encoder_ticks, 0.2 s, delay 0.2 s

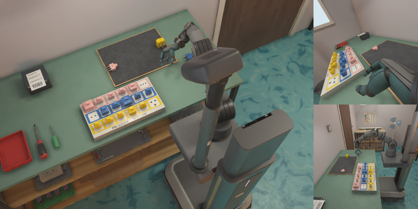R joints 6 51 -14 76 58 94 -55, 472 50 102, -70 50 -50, 67 71 -23, 17, tips 13 19 104, 13 60 106, 5 36 62. Torso joints 486. Base. Camera -456 517 1415, 48 -21 -85, -44 -90 -3
2113,2633,1890,2912,2712,3113,1418,17,13,19,104,13,60,106,5,36,62,486,0,0,2048

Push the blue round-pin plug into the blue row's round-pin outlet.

2278,2618,1837,2915,2801,3012,1394,16,12,18,105,13,60,106,5,36,62,486,0,0,2048
